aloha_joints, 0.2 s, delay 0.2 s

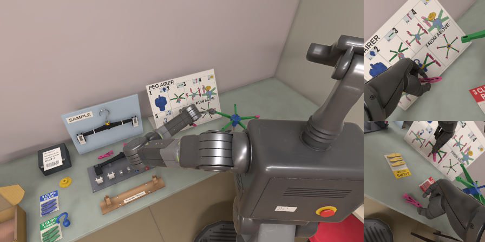R joints 44 7 -87 106 11 -82 65, 318 122 850, 0 0 -100, 88 48 0, 17, tips 15 24 125, 15 69 125, 6 44 74, -10 40 66, -21 39 60. L joints 32 51 -48 107 18 -64 63, 507 284 893, 16 -1 -99, -97 -19 -16, 8, tips 16 -31 124, 16 -63 126, 7 -44 66, -10 -42 58, -22 -41 53. Torso joints 371. Base. Camera -364 306 1709, 73 2 -68, 4 -100 1
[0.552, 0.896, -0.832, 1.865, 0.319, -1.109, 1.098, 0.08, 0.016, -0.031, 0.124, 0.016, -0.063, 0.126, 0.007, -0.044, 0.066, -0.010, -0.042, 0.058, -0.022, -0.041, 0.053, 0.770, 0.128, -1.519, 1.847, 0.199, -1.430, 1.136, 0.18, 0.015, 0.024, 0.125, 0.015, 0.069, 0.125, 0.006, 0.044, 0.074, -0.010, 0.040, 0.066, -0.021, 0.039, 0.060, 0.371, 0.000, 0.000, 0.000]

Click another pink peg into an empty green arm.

[0.731, 0.763, -0.955, 1.836, 0.287, -1.298, 0.847, 0.00, 0.017, -0.037, 0.123, 0.016, -0.058, 0.124, 0.007, -0.044, 0.066, -0.011, -0.042, 0.058, -0.021, -0.041, 0.053, 0.770, 0.126, -1.519, 1.846, 0.198, -1.431, 1.136, 0.18, 0.015, 0.024, 0.125, 0.015, 0.069, 0.125, 0.006, 0.044, 0.074, -0.010, 0.040, 0.066, -0.021, 0.039, 0.059, 0.371, 0.000, 0.000, 0.000]
